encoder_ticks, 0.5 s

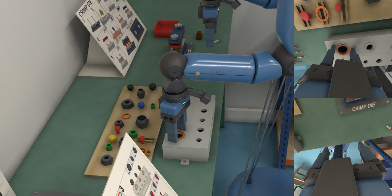R joints -14 -16 130 0 -114 14, 315 -159 130, 0 0 -100, 0 -100 0, 94. L joints 18 -8 109 0 -101 -35, 372 312 54, 0 0 -100, -30 -96 0, 49. Torso joints 810. Base. Camera 181 1307 857, 22 -80 -55, -97 -21 -8
1893,1868,3527,2048,748,2203,94,2255,1962,3287,2048,894,1645,49,810,0,0,2048

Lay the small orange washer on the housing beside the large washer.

1893,1870,3525,2048,748,2203,94,2160,2045,3223,2048,875,1855,47,810,0,0,2048
